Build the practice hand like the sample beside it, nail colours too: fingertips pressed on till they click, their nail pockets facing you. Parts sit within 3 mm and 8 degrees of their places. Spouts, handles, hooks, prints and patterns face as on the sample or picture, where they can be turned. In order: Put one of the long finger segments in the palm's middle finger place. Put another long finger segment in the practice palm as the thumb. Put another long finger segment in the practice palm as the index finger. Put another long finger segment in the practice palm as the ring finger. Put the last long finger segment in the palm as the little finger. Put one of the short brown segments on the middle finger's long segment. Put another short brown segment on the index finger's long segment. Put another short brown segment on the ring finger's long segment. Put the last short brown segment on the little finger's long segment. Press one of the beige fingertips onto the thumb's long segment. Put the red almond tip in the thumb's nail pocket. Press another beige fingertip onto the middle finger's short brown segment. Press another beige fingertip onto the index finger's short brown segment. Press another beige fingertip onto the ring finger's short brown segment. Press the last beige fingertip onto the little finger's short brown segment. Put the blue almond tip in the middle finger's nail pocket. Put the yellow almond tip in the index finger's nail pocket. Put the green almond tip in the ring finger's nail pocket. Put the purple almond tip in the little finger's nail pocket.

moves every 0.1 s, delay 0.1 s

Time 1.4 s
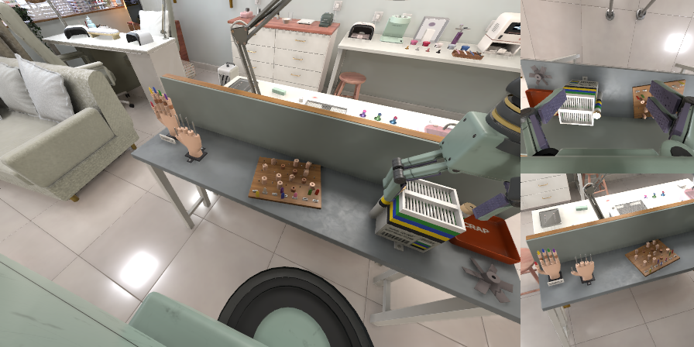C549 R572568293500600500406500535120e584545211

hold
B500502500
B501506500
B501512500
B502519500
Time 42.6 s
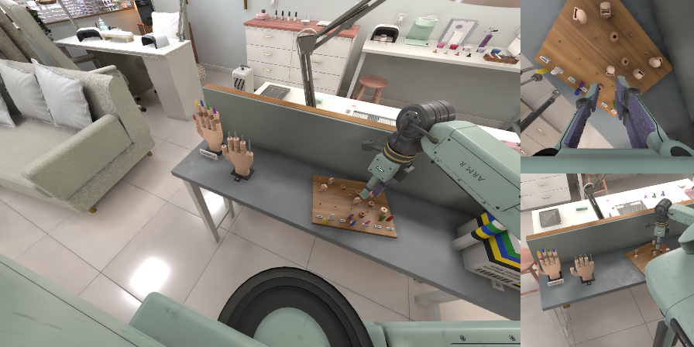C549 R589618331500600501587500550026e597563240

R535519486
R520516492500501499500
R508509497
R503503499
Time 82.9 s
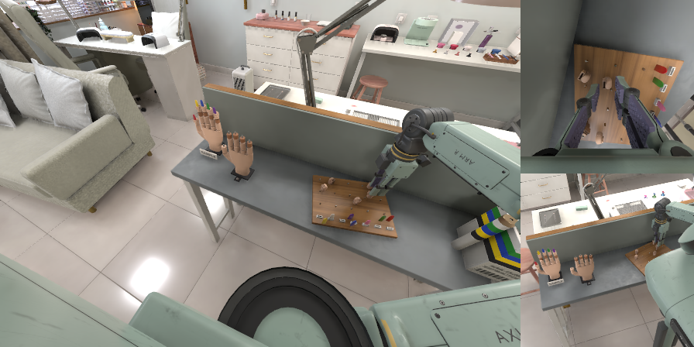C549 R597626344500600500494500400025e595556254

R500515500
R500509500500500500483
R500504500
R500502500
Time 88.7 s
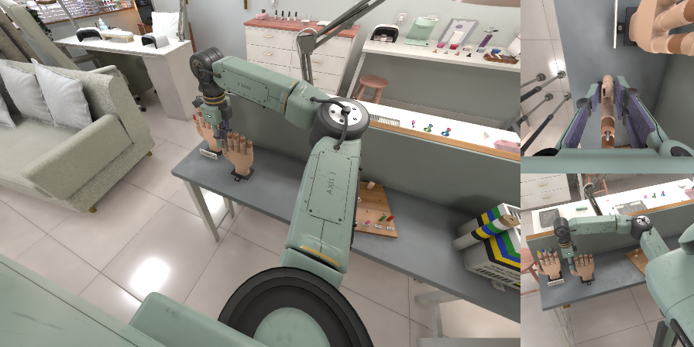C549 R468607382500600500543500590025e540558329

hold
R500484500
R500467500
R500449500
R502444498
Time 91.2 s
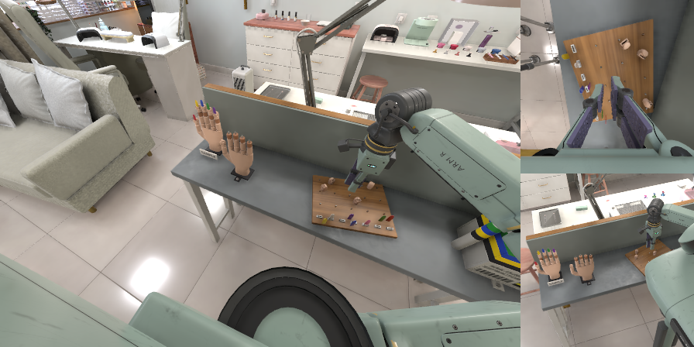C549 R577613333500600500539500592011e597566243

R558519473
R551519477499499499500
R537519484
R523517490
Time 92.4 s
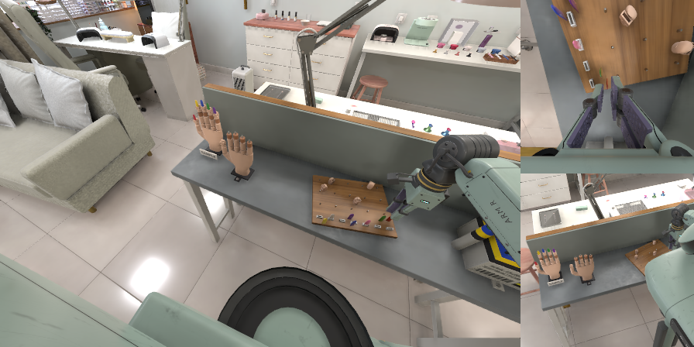C549 R603627321500600500541500591011e597573231

R499510500
R500507500500500500488
R501504500
R500502500
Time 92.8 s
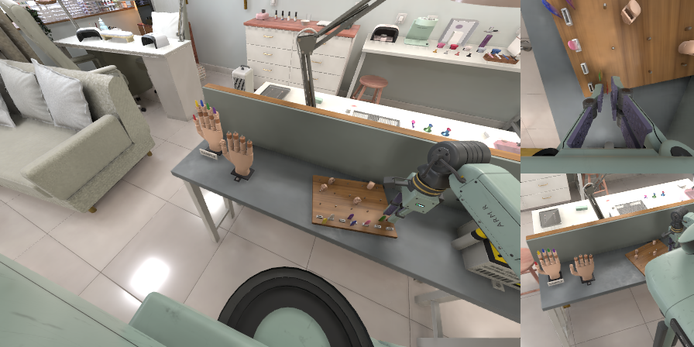C549 R603630320500600500541500591010e597575231

R500501500
hold
hold
hold
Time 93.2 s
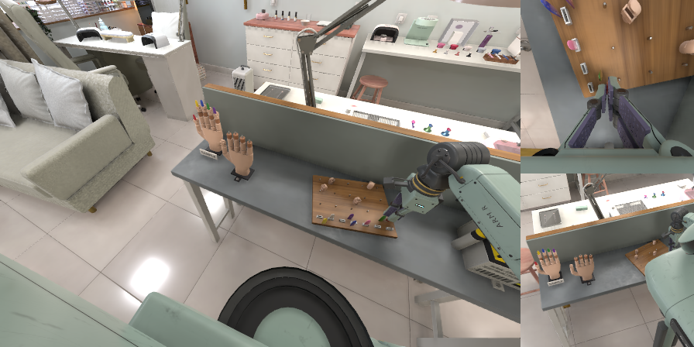C549 R603631320500600500541500591001e597575231

hold
R500484500
R498468501
R490456505
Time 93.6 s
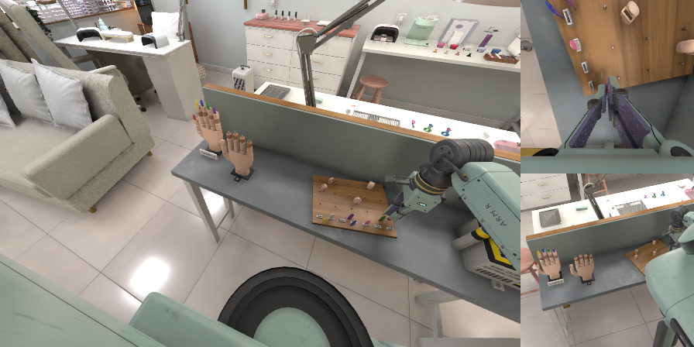C549 R603626320500600500542500591001e596574231

R478456510
R461463518
R448472524
R441479527
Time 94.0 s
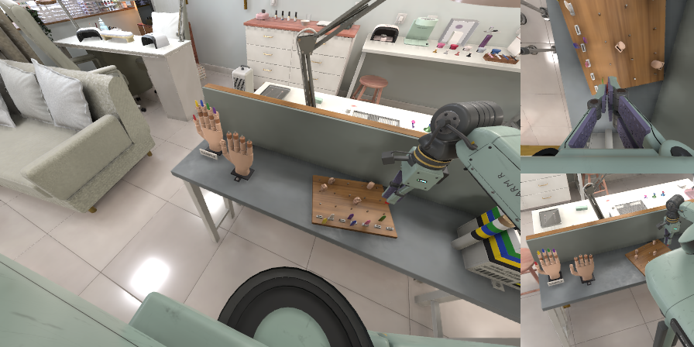C549 R592610326501600500541500591001e596565235

R440481527500501501500
R440481526
R438481527
R438482528
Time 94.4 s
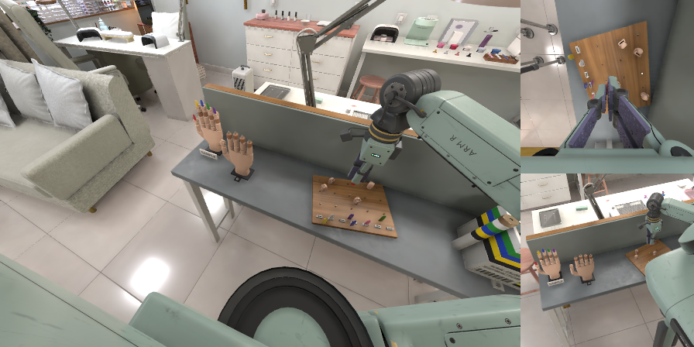C549 R566602337500600499542500591001e596557251

R440482527
R439481528
R441482527
R439482528
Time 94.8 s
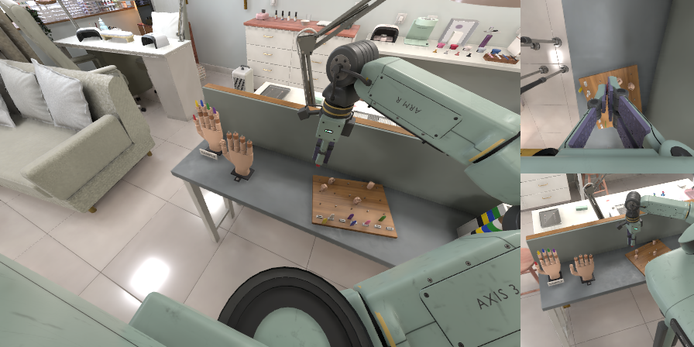C549 R541594348500600499542501591001e590549271

R439482528
R440482527
R439481527
R440481527501501500500
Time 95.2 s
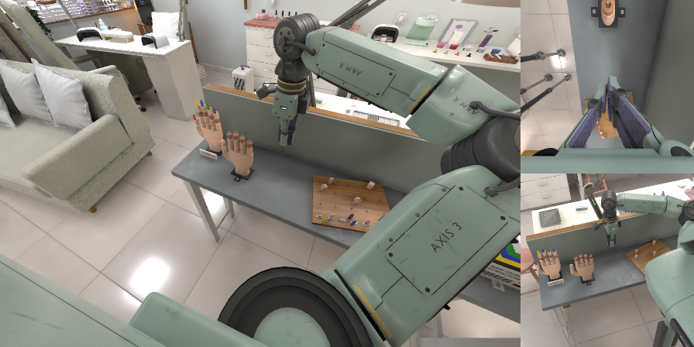C549 R516586359500600499542501591001e577541291

R439481528e455492544
R439481528e453504546
R439482528e449505543
R440485527
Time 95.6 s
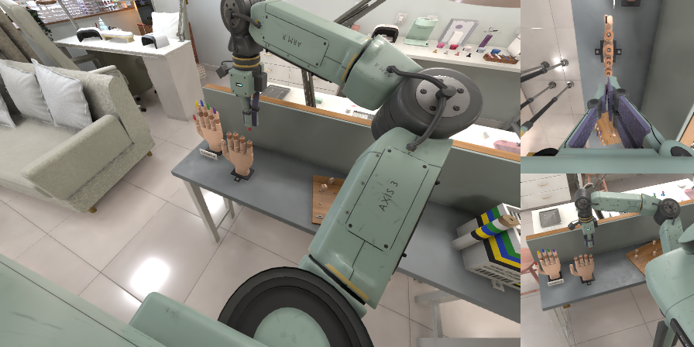C549 R490578371500600499543501590001e558538310

R443489525
R454505520
R472525514
R488544508
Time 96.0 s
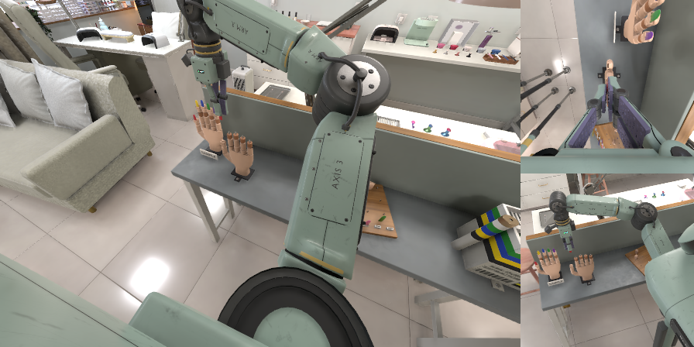C549 R469577380501600499543500590001e536538323

R497554503
R501548500
R502532500
R501515499
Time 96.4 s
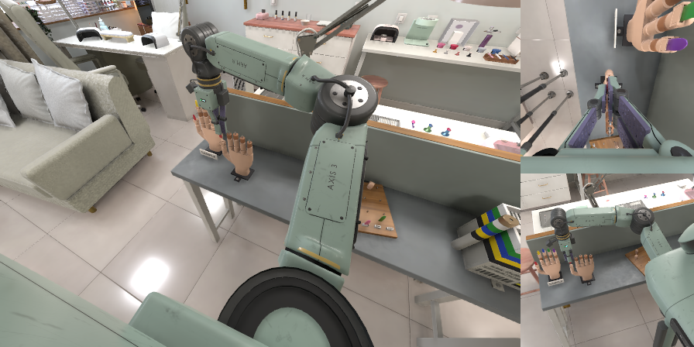C549 R467596381500600500543500590001e537547326

R500505500
hold
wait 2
R501501500
R500503500
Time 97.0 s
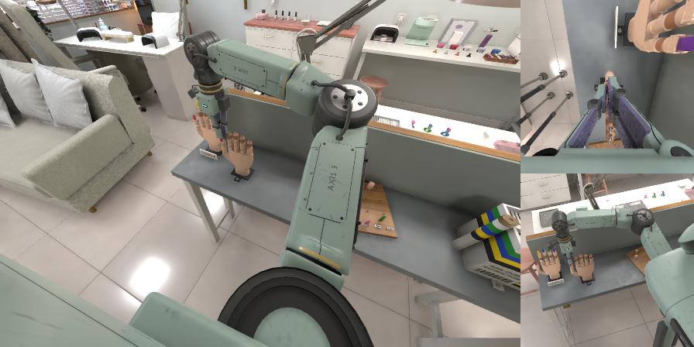C549 R467599381500600500543500590001e538548327

R500505500
R500505500
R500506500
R500507500
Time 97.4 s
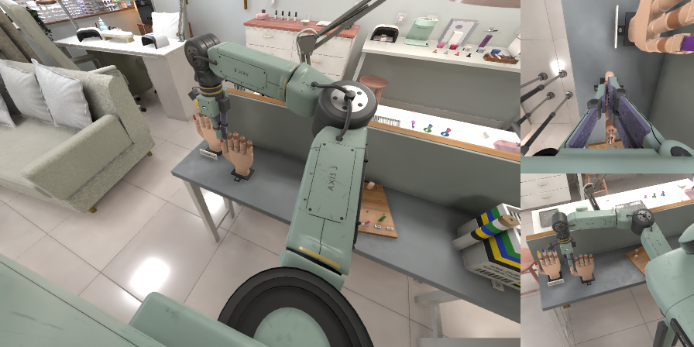C549 R467600381500600500543500590001e539549327

R500500500
hold
hold
R500498500
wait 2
R500500500
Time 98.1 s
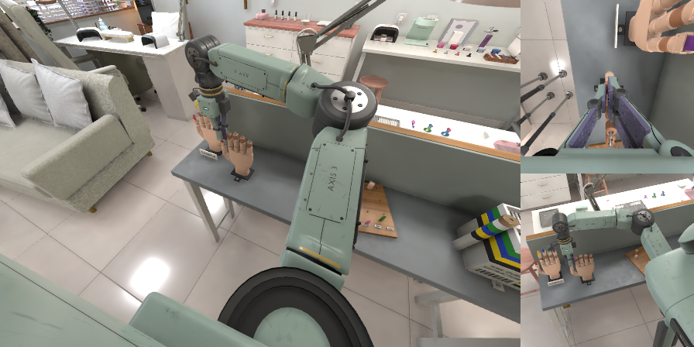C549 R467601381500600500543500590001e539549327

R500503500
R500506500
R500508500
R500508500
hold
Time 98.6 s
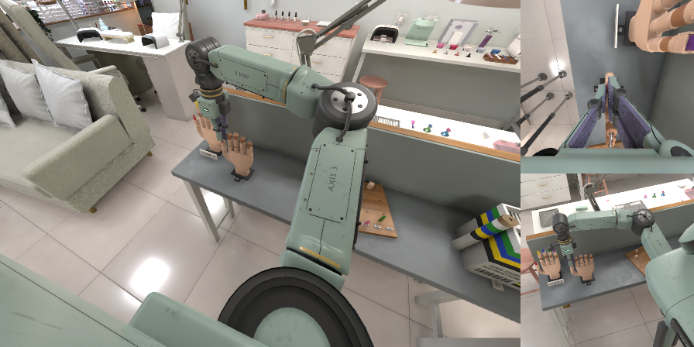C549 R467602381500600500543500590001e539550327

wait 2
R500506501
R500507501
R500507501
R500508501
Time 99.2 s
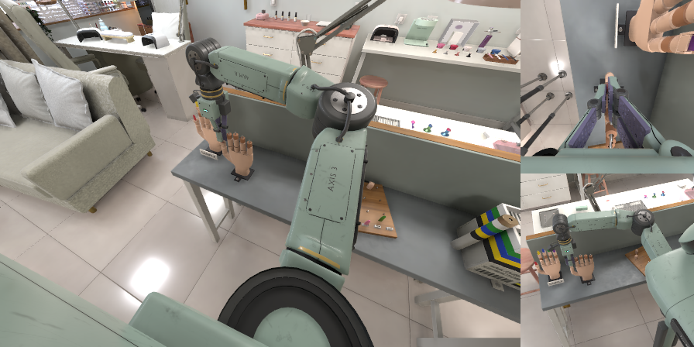C549 R467602381500600500543500590001e539550327

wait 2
R501503501
R501498500
hold
R500497500500500500510
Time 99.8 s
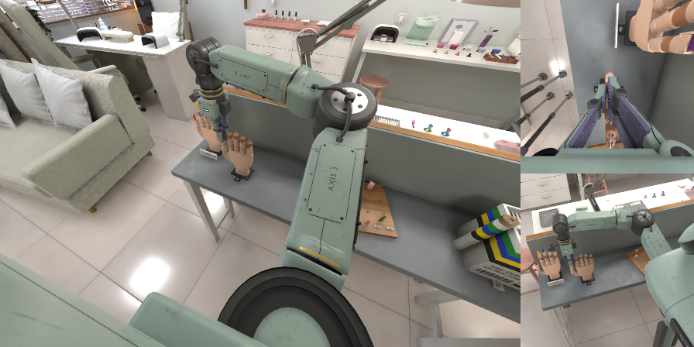C549 R467602381500600500543500590001e539550327

R500498500500500500504
hold
R500500500
hold
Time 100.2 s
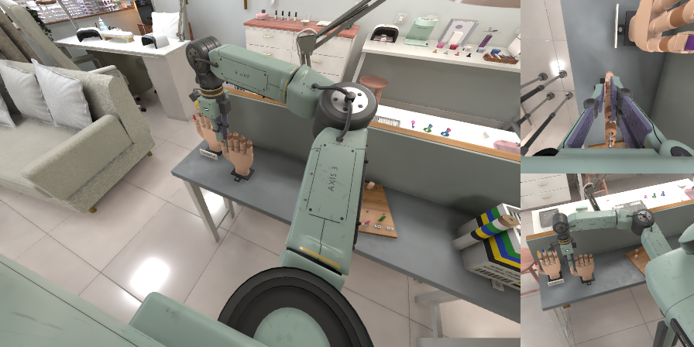C549 R467601381500600500543500590010e539550327

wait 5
R500501500
hold
R500501500
hold
hold
R500486500
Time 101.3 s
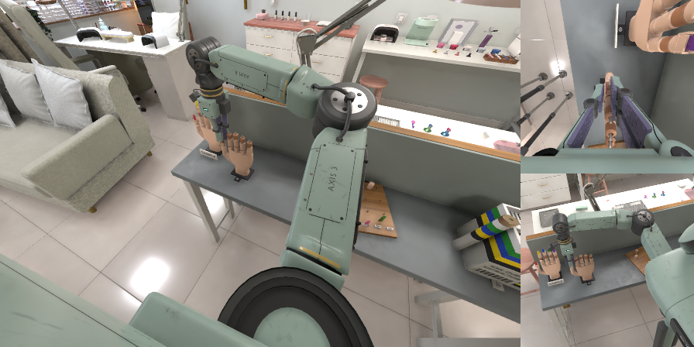C549 R467602381500600500543500590010e539550327

R500471500
R500456499
R503451498
R516465494500499500500
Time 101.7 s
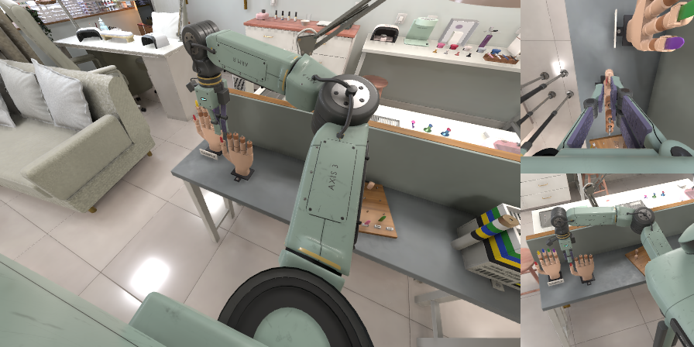C549 R467588381500600500543500590010e536543325

R532484488500498500516
R548503483500495500500
R555514480500492500500
R558521478500490500500
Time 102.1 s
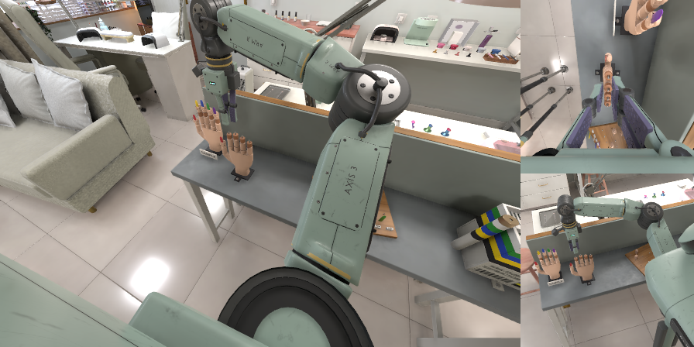C549 R479582377500600500540500592017e546541320

R557522479499489500500
R556521479499487500500
R556521478499486499500
R557522478499486499500
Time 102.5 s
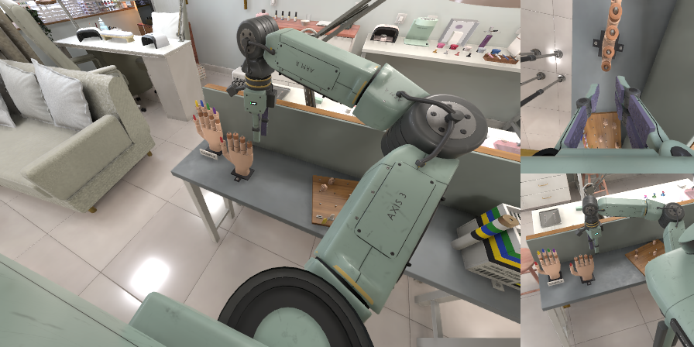C549 R503591368499600501525500597026e568547307

R557522479499486499500
R558521479499485500500
R556520479500485500500e528508454
R557521478500485500500e524505452
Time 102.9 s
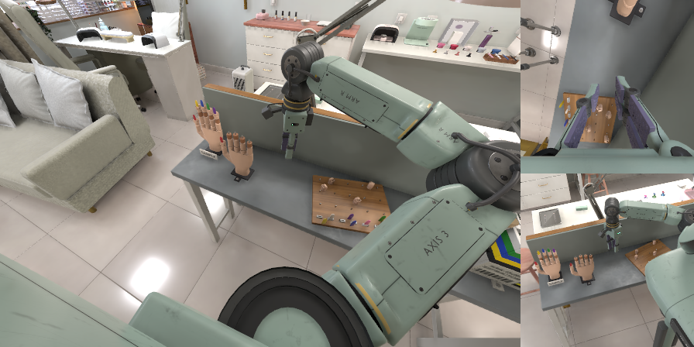C549 R530601358499600500501500600026e587556285

R556521478500486499500
R556521479499486499500
R557521479499487499500
R557521478499488500500
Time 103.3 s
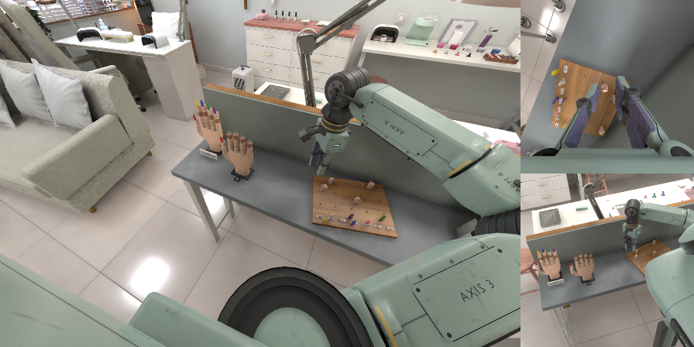C549 R550608350500600500483499599026e593560271

R555521479500489500500
R552521481500490499500
R546522483500492499500
R534520487
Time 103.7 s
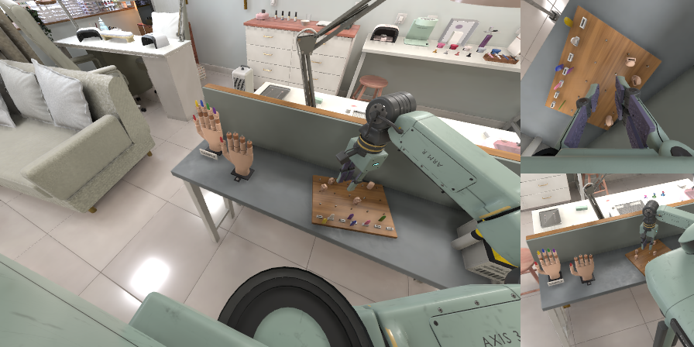C549 R573617341500600500467500595026e597568255

R519516493
R508509498
R503504499
hold
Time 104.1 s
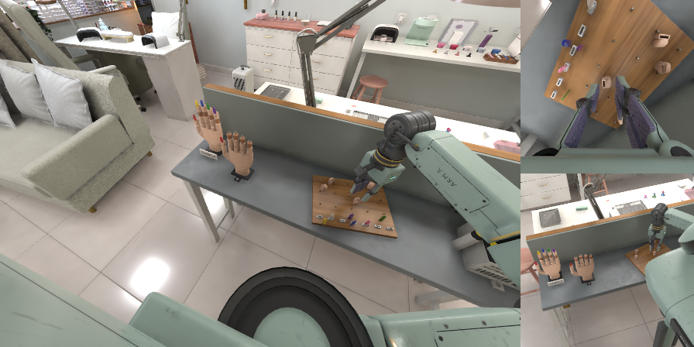C549 R583624338500600500464500593026e598572249

hold
R499504500500499500500
R499510500500498500500
R500516500
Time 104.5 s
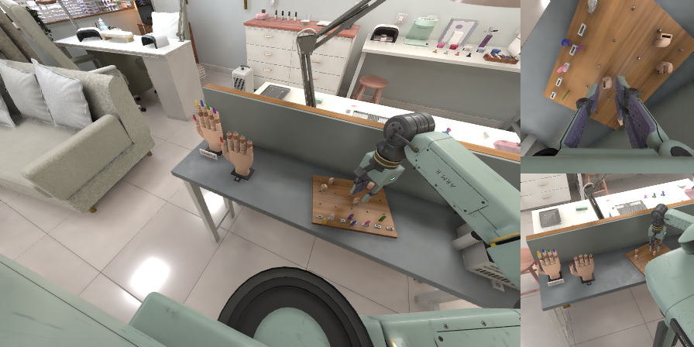C549 R583625337500600500463500593026e598573249

R500518501
R500514500
R500509500500500500482
R500504500
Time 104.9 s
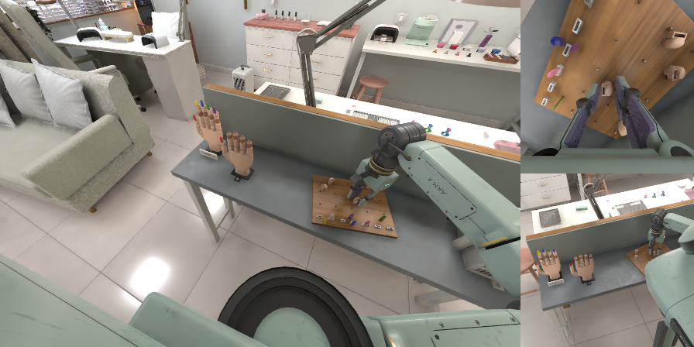C549 R583632337500600500462500593026e598576248

R500502500
R500501500
hold
hold
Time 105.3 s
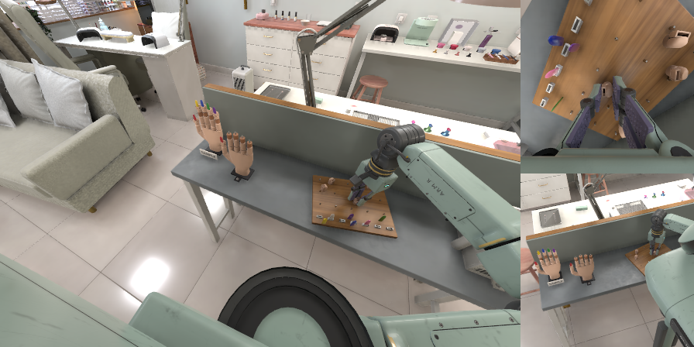C549 R583632338500600500462500593017e598576248

hold
hold
R498486501
R492472503
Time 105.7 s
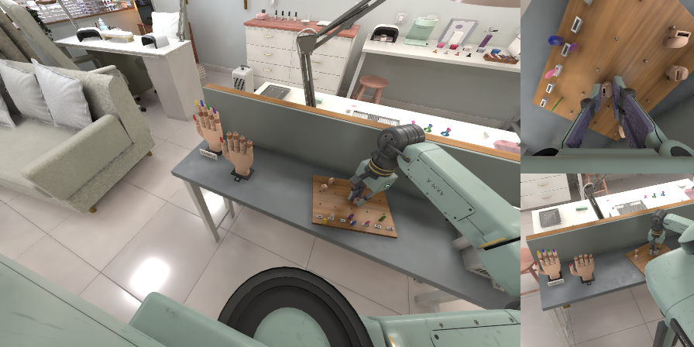C549 R583631338500600500462500593016e598575249

R475463510500503500500
R457464516500506500500
R445468521500510500500
R440472523500513500500
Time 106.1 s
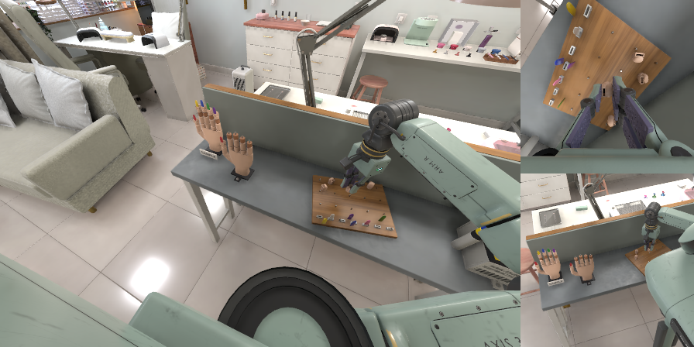C549 R571618342501600500468500595016e597569254

R440476522500515501500
R440476522500516501500
R441476522500517501500
R441475523500518501500
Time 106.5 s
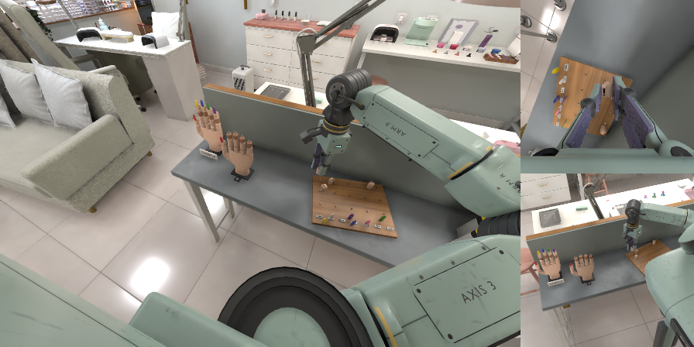C549 R546607352501600500489500599016e592559272

R440475523500519501500
R441476523501518500500
R441476523501518500500
R440475523500518500500
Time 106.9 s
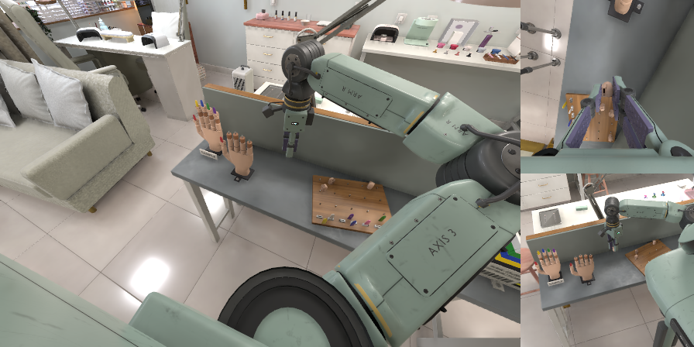C549 R521597361501600500515500599016e581549291

R440476523500516501500
R441476522501514501500
R443479521501512500500
R447483520501509500500
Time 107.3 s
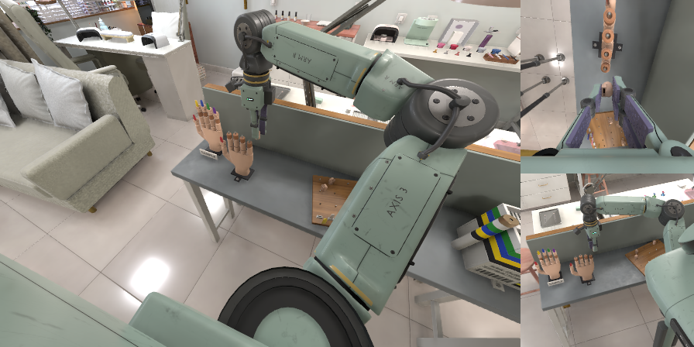C549 R496586370500600499537501593016e563541308

R460494515501505500500
R476504510
R490506505
hold
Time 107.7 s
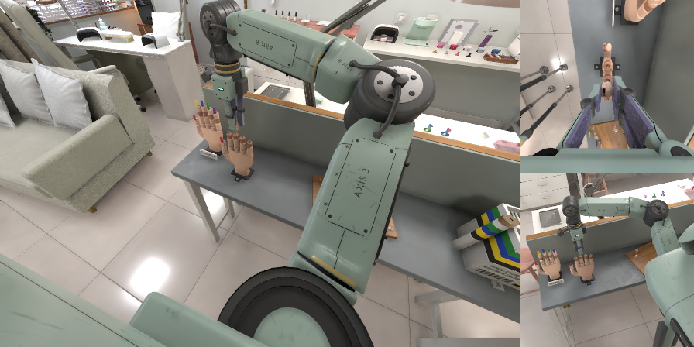C549 R481585376501600500543500590016e548538317

hold
hold
hold
R500503500
R500505500500501500500
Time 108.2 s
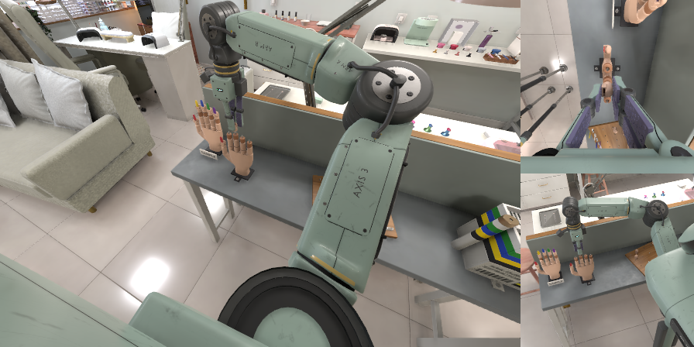C549 R481585376500600500543500590016e548539318

R500508500
R500508500
R500509500
R500510500
